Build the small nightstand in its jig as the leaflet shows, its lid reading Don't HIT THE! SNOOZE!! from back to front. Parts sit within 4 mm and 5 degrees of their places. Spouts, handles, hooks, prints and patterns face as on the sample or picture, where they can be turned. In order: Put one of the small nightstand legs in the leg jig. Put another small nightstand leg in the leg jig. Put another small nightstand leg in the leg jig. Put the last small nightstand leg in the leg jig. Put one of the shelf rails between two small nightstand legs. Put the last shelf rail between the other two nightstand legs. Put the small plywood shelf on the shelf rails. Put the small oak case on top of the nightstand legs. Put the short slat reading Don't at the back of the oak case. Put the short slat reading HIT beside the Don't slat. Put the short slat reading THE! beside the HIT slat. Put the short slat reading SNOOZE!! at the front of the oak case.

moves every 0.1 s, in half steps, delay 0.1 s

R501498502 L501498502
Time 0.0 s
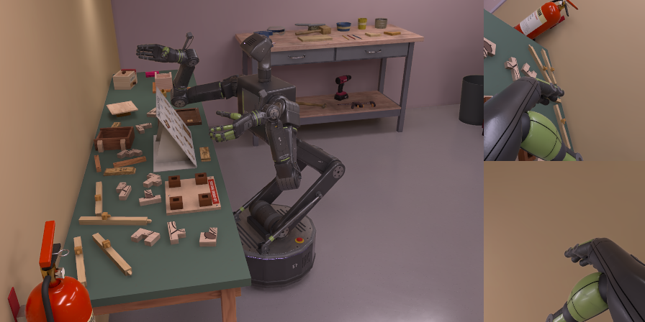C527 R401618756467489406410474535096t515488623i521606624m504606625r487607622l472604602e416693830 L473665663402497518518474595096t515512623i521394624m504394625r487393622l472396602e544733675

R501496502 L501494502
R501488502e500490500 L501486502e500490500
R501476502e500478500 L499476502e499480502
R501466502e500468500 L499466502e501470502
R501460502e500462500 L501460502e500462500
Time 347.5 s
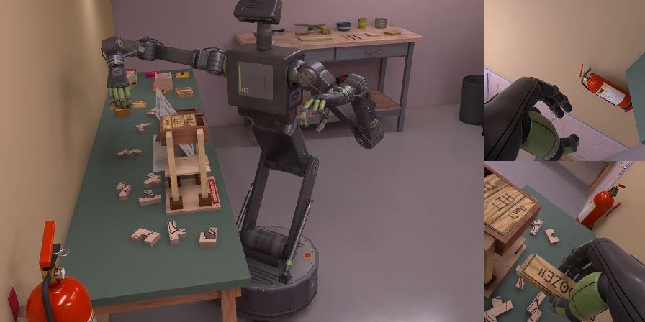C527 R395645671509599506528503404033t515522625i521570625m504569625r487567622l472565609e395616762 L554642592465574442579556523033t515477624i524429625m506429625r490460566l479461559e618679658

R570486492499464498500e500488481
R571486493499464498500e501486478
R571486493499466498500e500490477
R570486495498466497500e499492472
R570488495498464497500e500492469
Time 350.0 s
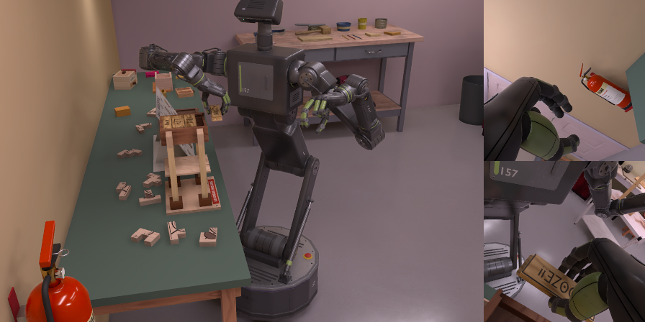C527 R473653660499599511597499524033t515522625i521570625m504569625r487567622l472565609e409613707 L554643592464574443579556523033t515477624i524429625m506429625r490460566l479461559e618679658

hold
hold
hold
R498498504
R495500503500498500500
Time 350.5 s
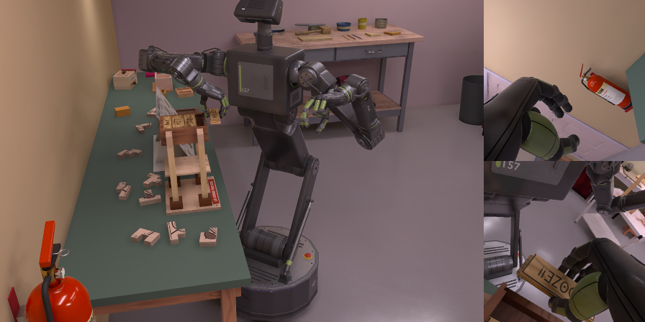C527 R473654659498599510597499523033t515522625i521570625m504569625r487567622l472565609e409614707 L554643592464574443579556523033t515477624i524429625m506429625r490460566l479461559e618679658

R492504503501496502500
R489504502501496502500
R489504502501496502500
R491504501499496503500
R491504501
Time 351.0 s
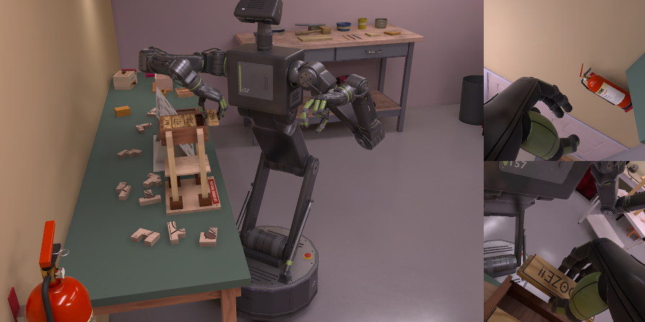C527 R471655659497599511596500527033t515522625i521570625m504569625r487567622l472565609e409614707 L554642592464574442579556523033t515477624i524429625m506429625r490460566l479461559e618679658

R489504502500498500500
R489506502500498500500
R491506501
R494506501t499513497i499493499m501498500r501496499e502494499
R499506503e499496503
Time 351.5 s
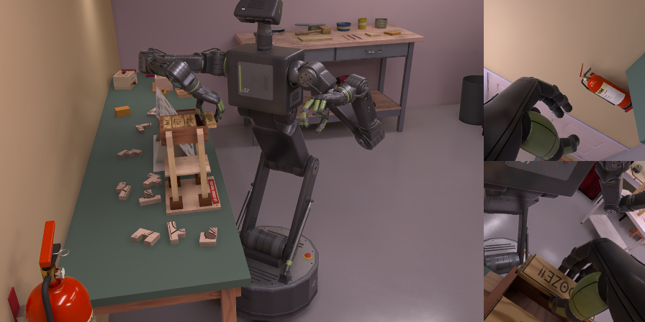C527 R468657658496599511596501528033t515522625i521570625m504569625r487567622l472565609e409616706 L554642592464574442579556523033t515477624i524429625m506429625r490460566l479461559e618679658

R500508504
R499508503
R499498503
hold
hold
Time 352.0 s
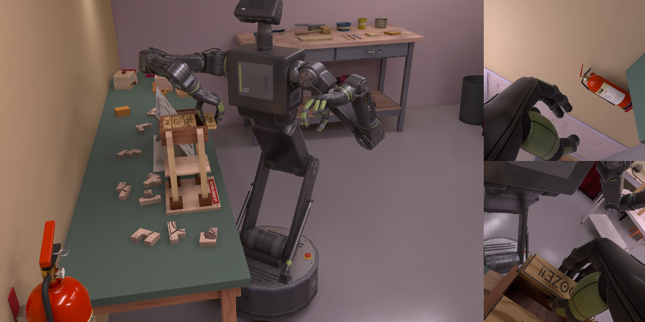C527 R468658659496599511596501528032t515522624i520570626m504569625r488567622l472565609e409615707 L554642592464574443579556523033t515477624i524429625m506429625r490460566l479461559e618679658

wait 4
R498498504
R495496503
R492496503
R491498501
R489498502
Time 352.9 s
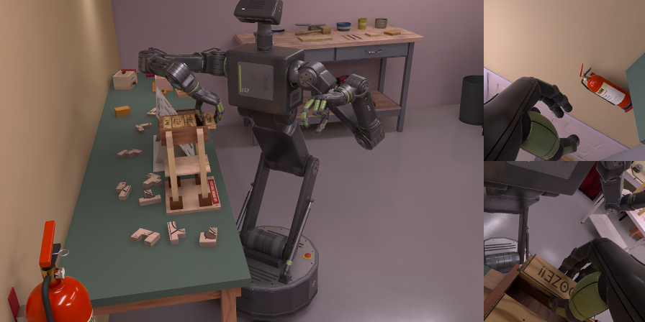C527 R468658658496599511596501528032t515522624i520570626m504569625r488567622l472565609e409615707 L554642592464574442579556523033t515477624i524429625m506429625r490460566l479461559e618679658

R489498502
R494498501
R497498502
hold
hold
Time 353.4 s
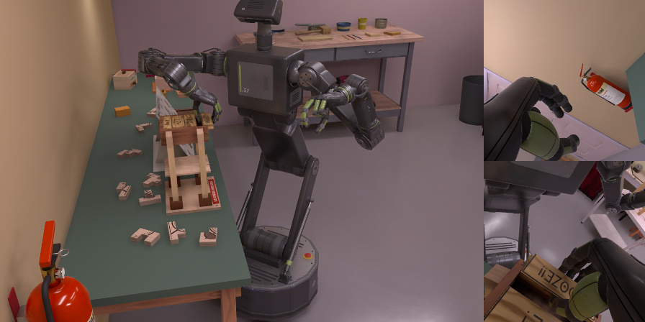C527 R466658658496599511596501528032t515522624i520570626m504569625r488567622l472565609e408616707 L554642592464574443579556523033t515477624i524429625m506429625r490460566l479461559e618679658

hold
hold
R499498506
hold
R498498504
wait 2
R497498502t499510498i500494498r500497499
R494498501t500504500i500498500m500499500r500499500
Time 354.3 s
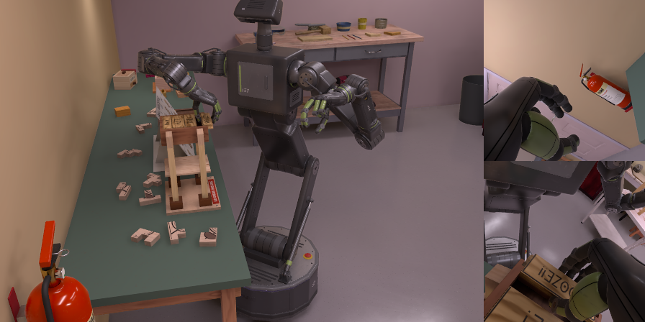C527 R465658658496599511596501528033t515522624i520570626m504569625r488567622l472565609e408616708 L554642592464574442579556523033t515477624i524429625m506429625r490460566l479461559e618679658

R495496503499498503500t500499500i500501500m500501500r500501500l500501500
R500494504500498507500t500497500i500503500m500503500r500503500l500503500
R505490504497500518500t500496500i500505500m500505500r500505500l500505500
R505486504495500526500t500496500i500506500m500506500r500510500l500512500
R502488503495500526500t500498500i500504500r500507500
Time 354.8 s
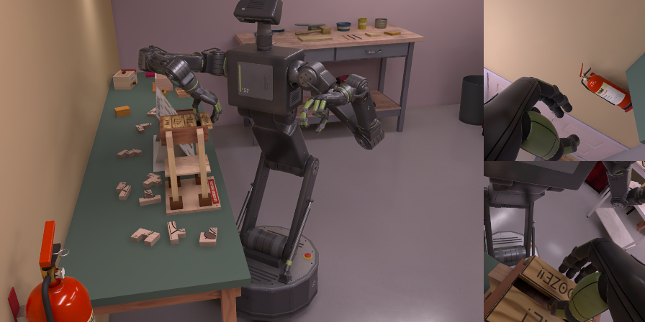C527 R465657658486599509595510529041t515518625i521574626m504573625r487571622l472570609e409613707 L554642592464574442579556523033t515477624i524429625m506429625r490460566l479461559e618679658

R499494503495500522500i500501500
R489496502495500519500
R478494499498500515500e509478499
R476494499t500501500
R481498500
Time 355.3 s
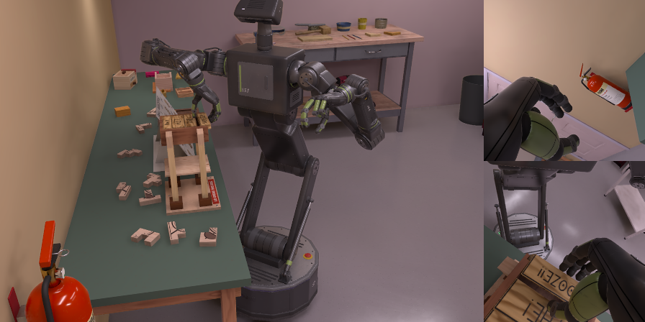C527 R461655657468595506592529528045t515517625i521577626m504576625r487577622l472578609e412606706 L554642592464574443579556523033t515477624i524429625m506429625r490460566l479461559e618679658

R489500502
R495498503
R498498504498500501500
R499498503i501499500
R502496503 Lt500506500i500494500m500494500
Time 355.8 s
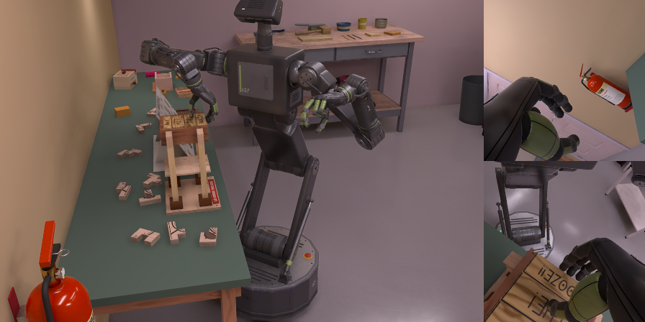C527 R460655657468595506591529528044t515517625i521577626m504576625r487577622l472578609e412606706 L554642592464574442579556523033t515477624i524429625m506429625r490460566l479461559e618679658

R514482503 Lt500518500i500482500m500482500
R525464506 Lt500529500i500471500m500472500
R527440509497502499500 Lt501525500i499475500m500472500
R517426513496506498500t500495500i500505500m500505500r500505499l500506500e509462511 Lt501518498
R489438521490516495500t500483500i500517500m500517500r500515500l501514499 Lt500508498i500494498
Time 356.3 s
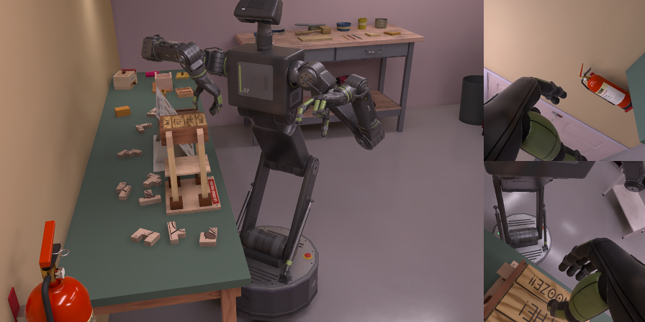C527 R464646658469595505592529527044t515517625i521576626m504577625r487577622l472579609e414603706 L554643592464574443579556523094t515507625i524398625m506398626r490460566l479461559e618679658

R465464527483526492500t500472499i499524500m500527500r500523501l500521495
R451482531480530491500i499519499m500523499r500520500l500516494
R448492530479530492500t500487497i500510498m500513499r500512499l500510495
R449498527479528492500t500496499i500505499r500508499l500505497e462514583
R450498526480528491500
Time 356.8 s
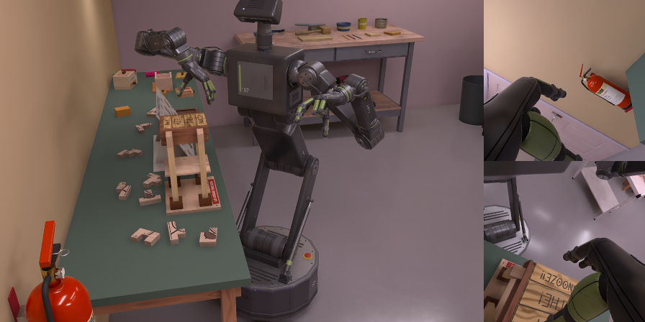C527 R454639664476597496597524499096t515489623i521600626m504606625r487603622l473601604e405601723 L554642592464574442579556523096t515512623i524398626m506394626r490460566l479461559e618679658

R451500528481528493500
R450502529480530494500
R450502529479530492500i500501500
R450502529480528491500
R451502528480528491500
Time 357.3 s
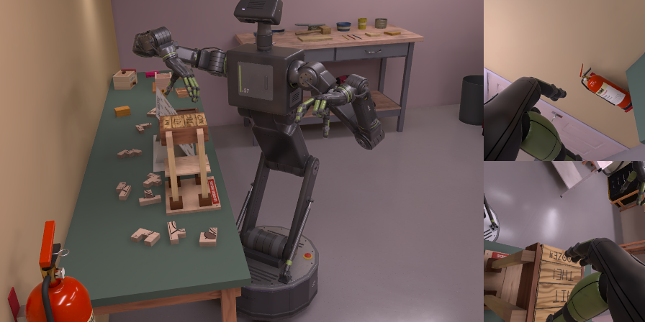C527 R441639670480597483594514468096t515488623i521606624m504606625r487607622l473601604e397608746 L554642592464574443579556523096t515512623i524398626m506394626r490460566l479461559e618679658

R450502526479530492500e497532586
R451502528479530492500e504530587
R451502528479528492500
R451502528480528491500
R451502528481528493500
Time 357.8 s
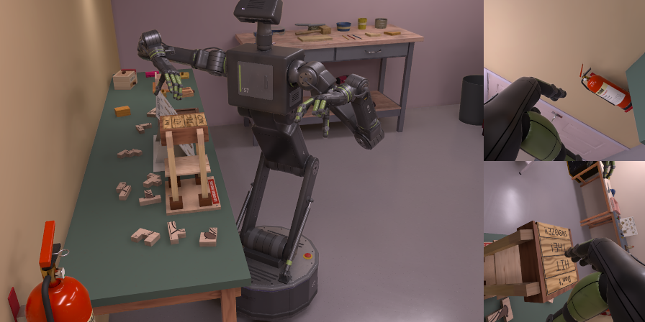C527 R427640677482593469582497443096t515488623i521606624m504606625r487607622l473601604e397617770 L554642592464574442579556523096t515512623i524398626m506394626r490460566l479461559e618679658

R451502528481528493500
R451502528479530492500
R453502527479530492500
R453502527481528493500
R452502525481528493500
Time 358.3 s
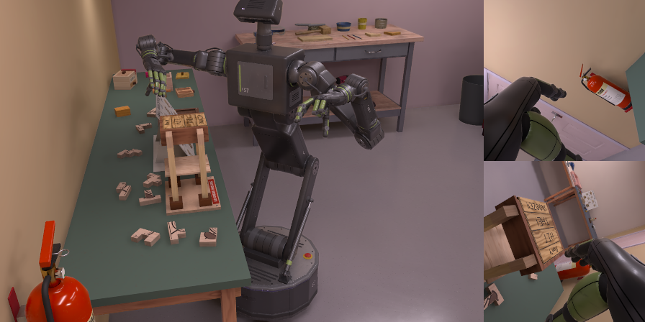C527 R414641683479588458562479425096t515488623i521606624m504606625r487607622l473601604e403628789 L554642592464574442579556523096t515512623i524398626m506394626r490460566l479461559e618679658

R452502525479530492500
R452504525479530492500
R452504525479528492500e537530541
R454504524480528491500
R454502524481528493500
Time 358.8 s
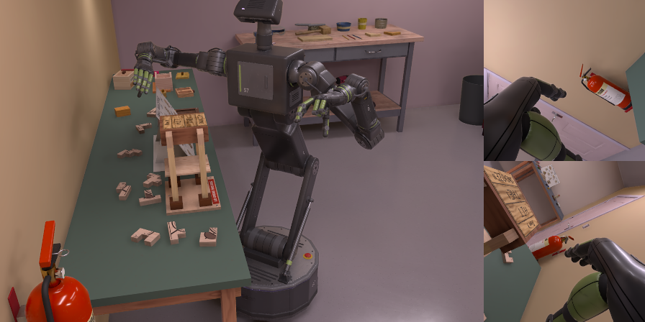C527 R400642690472580448538459417096t515488623i521606624m504606625r487607622l473601604e413636803 L554642593464574442579556523096t515512623i524398626m506394626r490460566l479461559e618679658

R457502522482526494500
R462502519482524494500
R470502516487520494500
R477500512491514496500
R487500506494508499500
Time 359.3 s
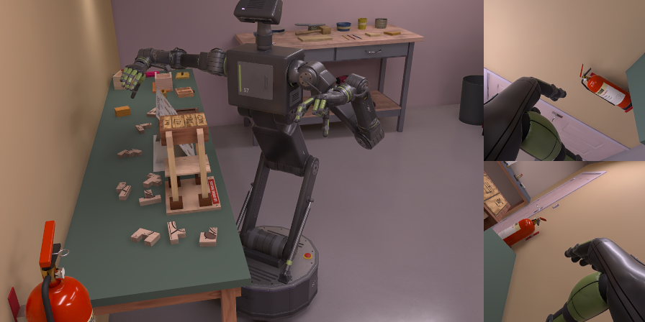C527 R389642695465574443516445418096t515488623i521606624m504606625r487607622l473601604e421640811 L554642593464574442579556523096t515512623i524398626m506394626r490460566l479461559e618679658

R497500502
hold
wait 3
R501500497
R501500494
hold
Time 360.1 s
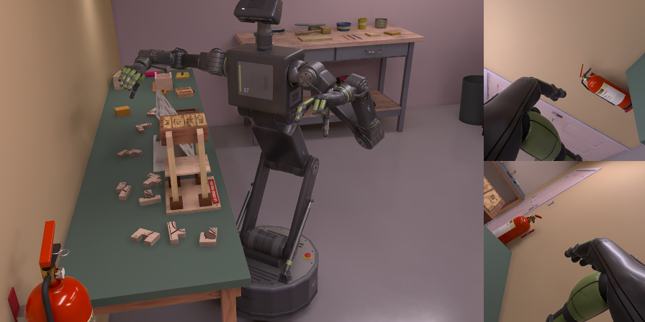C527 R388642695464573442514443419096t515488623i521606624m504606625r487607622l473601604e422640812 L554642593464574442579556523096t515512623i524398626m506394626r490460566l479461559e618679658

hold
R500498500
hold
hold
hold
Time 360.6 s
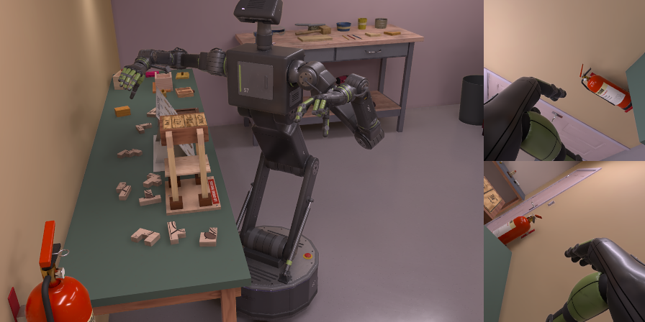C527 R388642695464573442514443419096t515488623i521606624m504606625r487607622l473601604e422640811 L554642593464574442579556523096t515512623i524398626m506394626r490460566l479461559e618679658

hold
hold
hold
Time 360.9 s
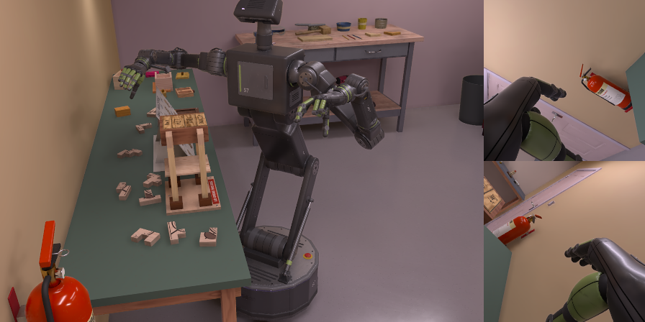C527 R388642695464573442514443419096t515488623i521606624m504606625r487607622l473601604e422640811 L554642593464574442579556523096t515512623i524398626m506394626r490460566l479461559e618679658

hold
hold
hold
hold
hold
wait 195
done
